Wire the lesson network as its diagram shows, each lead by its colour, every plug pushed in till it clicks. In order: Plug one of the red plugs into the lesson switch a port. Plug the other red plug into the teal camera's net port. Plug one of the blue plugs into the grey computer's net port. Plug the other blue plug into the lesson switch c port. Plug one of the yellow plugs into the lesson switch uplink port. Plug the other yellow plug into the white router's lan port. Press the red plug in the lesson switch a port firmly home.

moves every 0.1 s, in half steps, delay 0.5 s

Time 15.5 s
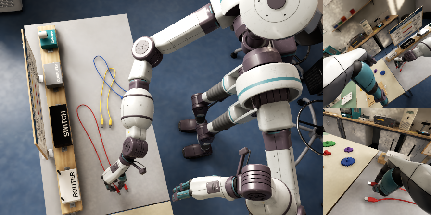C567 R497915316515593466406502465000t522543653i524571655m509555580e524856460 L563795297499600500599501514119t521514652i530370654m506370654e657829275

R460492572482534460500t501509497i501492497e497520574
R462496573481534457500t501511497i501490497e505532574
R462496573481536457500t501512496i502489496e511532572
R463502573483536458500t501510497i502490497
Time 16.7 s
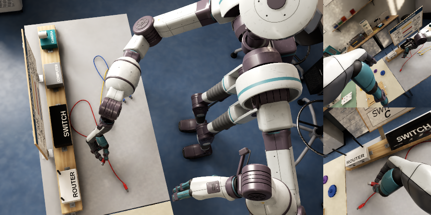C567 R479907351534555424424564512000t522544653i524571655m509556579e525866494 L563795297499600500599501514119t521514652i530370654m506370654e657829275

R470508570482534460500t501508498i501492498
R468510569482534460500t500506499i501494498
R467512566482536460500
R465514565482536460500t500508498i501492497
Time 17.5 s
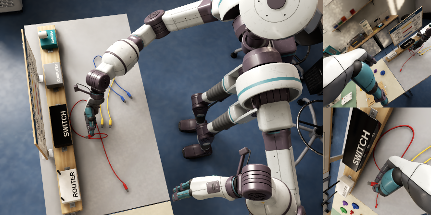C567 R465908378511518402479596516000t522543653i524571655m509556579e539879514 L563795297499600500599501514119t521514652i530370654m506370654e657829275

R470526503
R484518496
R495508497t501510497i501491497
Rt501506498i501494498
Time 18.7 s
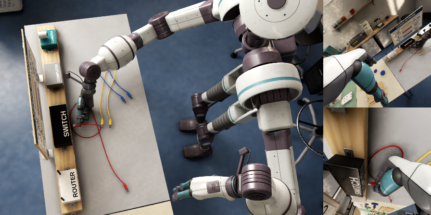C567 R450917393484504401516599502000t521544653i524571655m509556579e544883516 L563795297499600500599501514119t521514652i530370654m506370654e657829275

R492500498
R493498496
R493498496
R493498496
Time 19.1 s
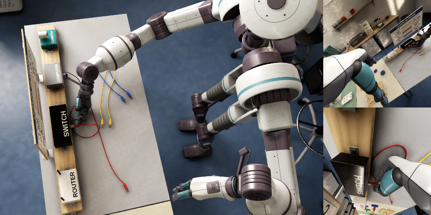C567 R447916392486507401515599505000t521544653i524571655m509556579e542881515 L563795297499600500599501514119t521514652i530370654m506370654e657829275

R492498498t502508498i501492498
R490498497t503510497i502490497
R490498497t503511497i502488496
R491498496t504512497i502486496
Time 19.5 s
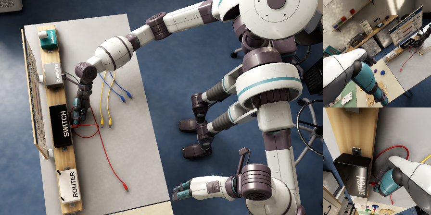C567 R446916391486507401515599505000t521544653i524572655m509556579e541881513 L563795297499600500599501514119t521514652i530370654m506370654e657829275

Rt504513496i502485495
Rt505514496i503484495
hold
hold
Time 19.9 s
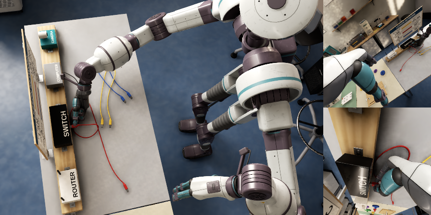C567 R445916391486507401515599505000t519545653i524572655m509556579e540880512 L563795297499600500599501514119t521514652i530370654m506370654e657829275

R498500499t502507498i501492497
R502500501500500500500t499500500i499500500
Rt500499500
R502500501i500501500
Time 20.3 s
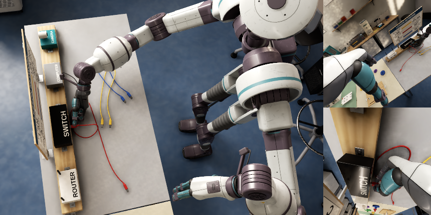C567 R444916391486507401515599505000t520545653i525572655m509556579e540880512 L563795297499600500599501514119t521514652i530370654m506370654e657829275

R511500501t500499500
R518498500i500501500
R519500498t500496500i499504500
R516500499i499505499
Rm500500501
R504500500t501499500i500501500m500498505
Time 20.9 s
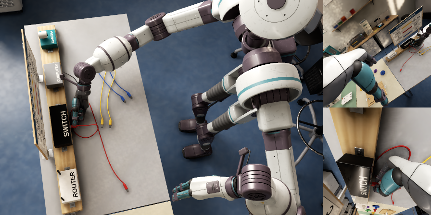C567 R444916391486507401515599505001t519543653i524573655m509556579e540880512 L563795297499600500599501514119t521514652i530370654m506370654e657829275

Rm500496507
R500500500t502499500m500499506
Rt501502500i500499500m500501510
Rt501505500i500495500
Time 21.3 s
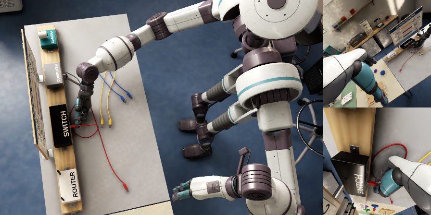C567 R448916391486507401515599505006t519540653i524576655m509556579e542881514 L563795297499600500599501514119t521514652i530370654m506370654e657829275

R499500497t501504500i501494500
Rt500504500i501494500
Rt500504500i501494500
Ri501494500
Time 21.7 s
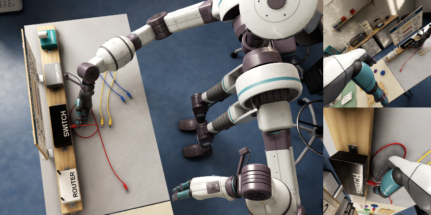C567 R449916391486507401515599505006t520540653i524578655m509553585e542882514 L563795297499600500599501514119t521514652i530370654m506370654e657829275

Rt500501500i500499500
R498500499t501511496i502488495m500500498
R496500500t503523491i504476489m500499496
R492498498t504533485i506466483
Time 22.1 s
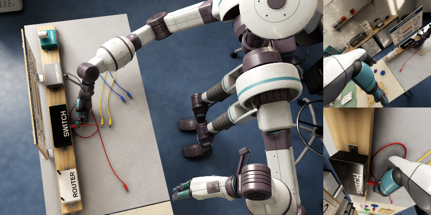C567 R448916390486507401515599505000t521544653i524572655m509555593e542882514 L563795297499600500599501514119t521514652i530370654m506370654e657829275

R488498496m500500496
R486496497m500500496
R484496496t505531487i506467484m500500496
R482494496t505530487m500500496
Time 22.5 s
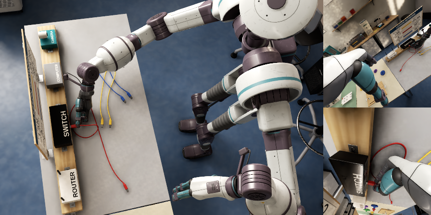C567 R448916390486507401515599505000t521546653i525570655m509555593e542882514 L563795297499600500599501514119t521514652i530370654m506370654e657829275

R482494496
Rm500500496
hold
Rm500500496
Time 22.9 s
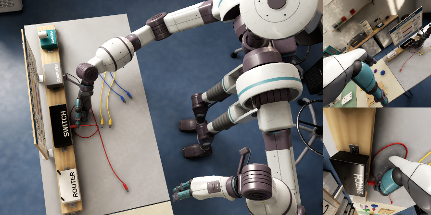C567 R448916390486507401516599505000t520548652i525569655m509554587e541881513 L564795297499600500599501514119t521514652i530370654m506370654e657829275

hold
Rt506529488m500501498
R494498499t504520492i504476489m500500502
R500498500500500500500t503502499i501494497m500500505
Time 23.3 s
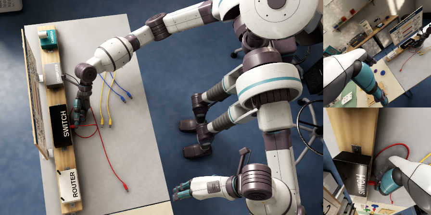C567 R446916390486507401516599505000t519549652i524570655m509554583e540881512 L563795297499600500599501514119t521514652i530370654m506370654e657829275

R497498501t501489501i497507499m500499511
R494498499500500500500t500487501i488510499m500501509
Rt501487501i494509499m500501508
Rt500494500i496505500m500500504
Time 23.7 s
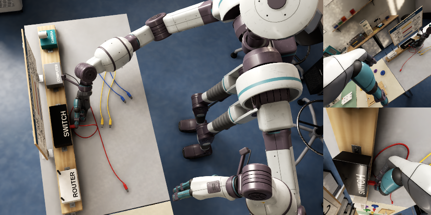C567 R446916390486507401516599505000t520549652i524570655m509555579e540881512 L563795297499600500599501514119t521514652i530370654m506370654e657829275

R504498504t500499500i499501500m500500502
R506498510t500502500m500500501
R510498521
R514494529
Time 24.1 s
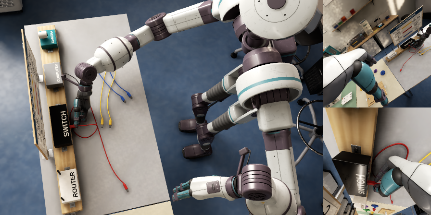C567 R447916390486508401517598505003t521541653i526575654m509554589e540880512 L563795297499600500599501514119t521514652i530370654m506370654e657829275

R522486538
R529470537e514496554
R538446523502494505500
R547434505506488514500
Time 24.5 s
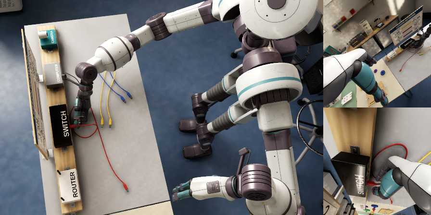C567 R447916391486508401517598506011t521536653i523580654m509555592e541881513 L563795297499600500599501514119t521514652i530370654m506370654e657829275

R548450475512476526500
R546476449515466537500
R541492431516460539500
R537500429518460540500
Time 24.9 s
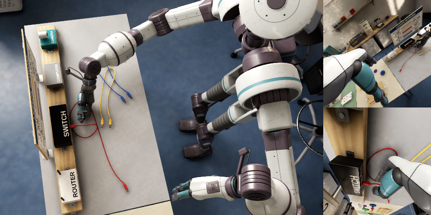C567 R452912398486508401516598506010t521537653i523580654m509555593e544881522 L563795297499600500599501514119t521514652i530370654m506370654e657829275

R537500431517462542500
R538502432517462542500
R537504431517462542500e468478462
R537504429517464542500
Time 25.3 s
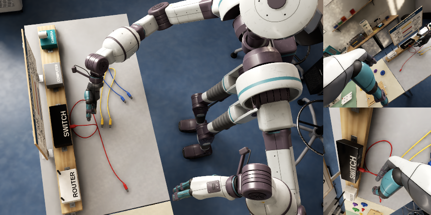C567 R462903394499514401497599514010t521537653i523580654m509555593e542878526 L563795297499600500599501514119t521514652i530370654m506370654e657829275

R537506431519464543500
R537506429520464541500
R537504429518462540500
R540506428517462542500e473474446
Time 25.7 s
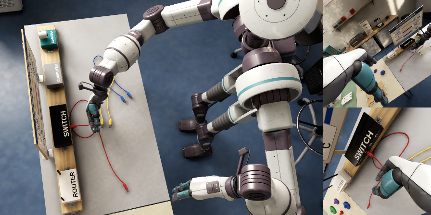C567 R471904380521530407463590521010t521537653i523580654m509555593e536875518 L563795297499600500599501514119t521514652i530370654m506370654e657829275

R542506429517464542500e474472445
R542506429517464542500e478474440
R543506427517462542500e480476437
R543506427517462542500e481474435
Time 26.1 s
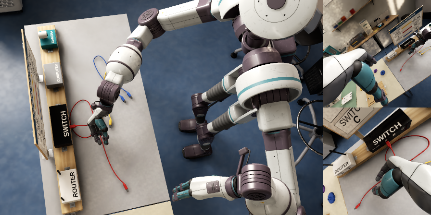C567 R479906365533550420432571517010t521537653i523580654m509555593e530871508 L563795297499600500599501514119t521514652i530370654m506370654e657829275

R544506430517464542500e484474434
R542506434516466539500e488474434
R536506442514470534500e492478440
R531504451513474529500e495480448
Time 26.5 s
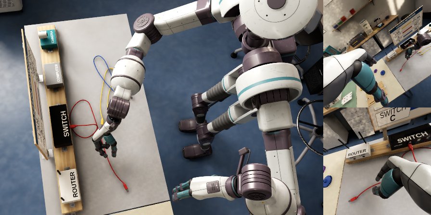C567 R488908351534570437411546502010t521537653i523580654m509555593e525865496 L563795297499600500599501514119t521514652i530370654m506370654e657829275

R523504462509480522500e497484461
R518502473505486516500e498488472
R509502487503494508500
R504500496501498503500
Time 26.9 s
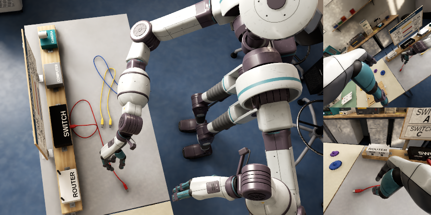C567 R495910339527584453404521483010t521537653i523580654m509555593e521860482 L563795297499600500599501514119t521514652i530370654m506370654e657829275

hold
hold
R504508491
R510520480
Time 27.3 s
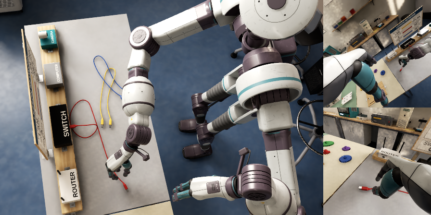C567 R501911329516592465406504466010t521537653i523580654m509555593e521856473 L563795297499600500599501514119t521514652i530370654m506370654e657829275

R516532472
R517538470499498502500
R514540476
R506538487e512512486
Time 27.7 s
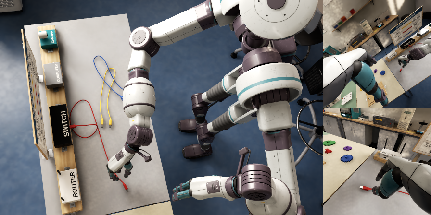C567 R502911328515593466406503465010t521537653i523580654m509555593e520856472 L563795297499600500599501514119t521514652i530370654m506370654e657829275

R503528495
R500518500
R502510501
hold
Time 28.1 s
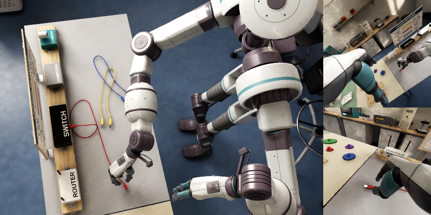C567 R505917323515593466406503465010t521537653i523580654m509555593e524859467 L563795297499600500599501514119t521514652i530370654m506370654e657829275

hold
hold
hold
Rt500503500i500497500
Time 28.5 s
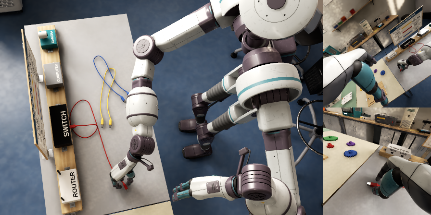C567 R505923321515593466407502464010t521537653i523580654m509555593e526861465 L563795297499600500599501514119t521514652i530370654m506370654e657829275

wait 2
Rt500504500i500497500
Rt500504500i500497500
Rt500504500i501497500
Rt500505500i501496501
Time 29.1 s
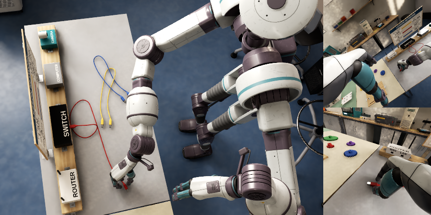C567 R506924321515593466407502464009t521538653i523579654m509555593e526861465 L563795297499600500599501514119t521514652i530370654m506370654e657829275

Rt499505500
Rt499506500i500496500
Rt500503499
Rt500508497i501492497m500500498
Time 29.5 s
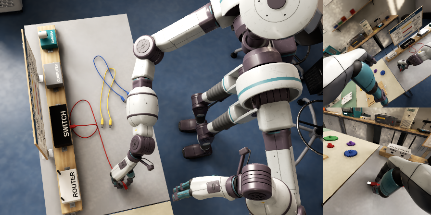C567 R506923321515593466407502464005t522540653i524575655m509555593e526861465 L563795297499600500599501514119t521514652i530370654m506370654e657829275

Rt501514495i502486495m500499496
Rt501518494i503484494
R497504501m500500496
R497498501t501516495m500500496
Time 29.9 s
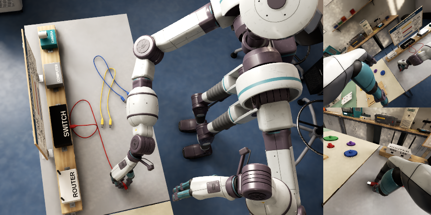C567 R506923321515593466407502464001t522542654i524573656m509555593e526861465 L563795297499600500599501514119t521514652i530370654m506370654e657829275

R497490501m500500496
R500478500t501514496i502488496m500500496
R500470500t501509498i501492498m500500496
R500466500t500507498i500494498m500500496
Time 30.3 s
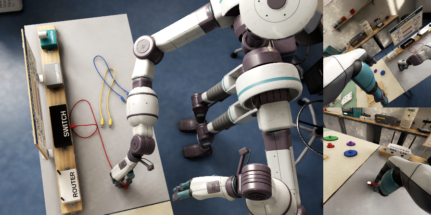C567 R506923321515593466407502464000t522543653i524570655m509554590e526861465 L563795297499600500599501514119t521514652i530370654m506370654e657829275

R500468500m500500496e488482501
R500478500m500501497
hold
hold
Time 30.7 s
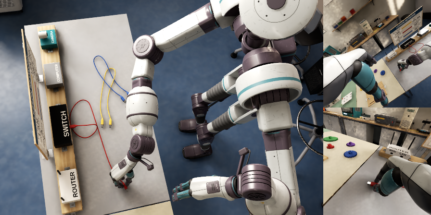C567 R505921321515593466407502465000t522544653i525570655m509554585e525861466 L563795297499600500599501514119t521514652i530370654m506370654e657829275

hold
R495484515500504496500
R488470534497508492500
R472472564494512486500t501508498i501492498e485500566
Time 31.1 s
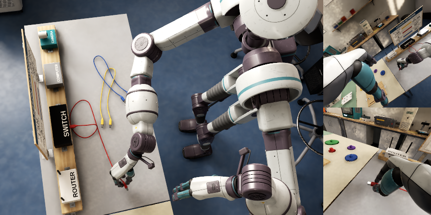C567 R505915321515593466407502465000t521544653i524571655m509555580e523858466 L563795297499600500599501514119t521514652i530370654m506370654e657829275

R463484589490518479500t501510497i501490497e488508592
R453490608488522474500t501511497i502489497e495512609
R451492616487522471500t501513496i502487496e500514616
R449494620488524470500t502514495i503486495e506512617
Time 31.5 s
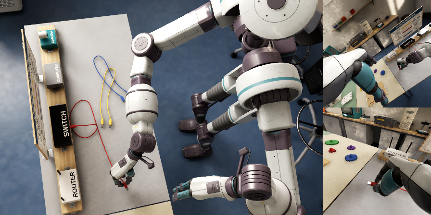C567 R505914322516593465406503465000t521544653i524571655m509555579e523858467 L563795297499600500599501514119t521514652i530370654m506370654e657829275

R452498619488524470500t502516495i503485494e513510614
R450496618487524471500m500501499e516504611
R449500620489524472500e520502608
R451504621490524471500e524502604
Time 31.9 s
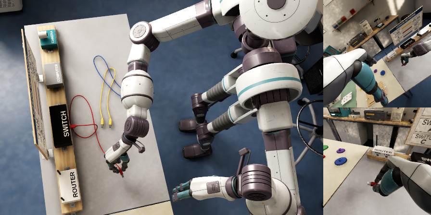C567 R499909339523587457404514477000t521544653i524571655m509555579e521859485 L563795297499600500599501514119t521514652i530370654m506370654e657829275

R452500619488522470500e527498598
R452500619487522471500e529494595
R452502619487524471500e531492591
R453502617487524471500t502513496i501487496e531490585
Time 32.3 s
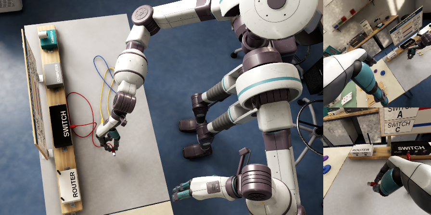C567 R488907364531577445406532492000t521544653i525571655m509556579e523861509 L563795297499600500599501514119t521514652i530370654m506370654e658829276

R453504617489524472500t502511497i501489497e532488579
R453502617489524472500t501507498i500493498e533486572
R455504618488524470500e534486566
R455504618487524471500t502507498e534486562
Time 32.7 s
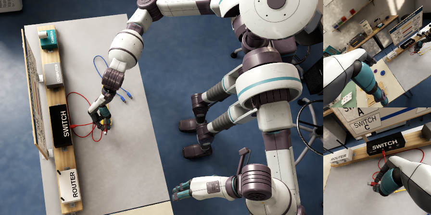C567 R480907385536566434413549503000t521544653i525571655m509556578e529861530 L563795297499600500599501514119t521514652i530370654m506370654e657829275

R455506618487524471500e532488556
R455506618487524471500
R455504618489522472500
R455504616489522472500
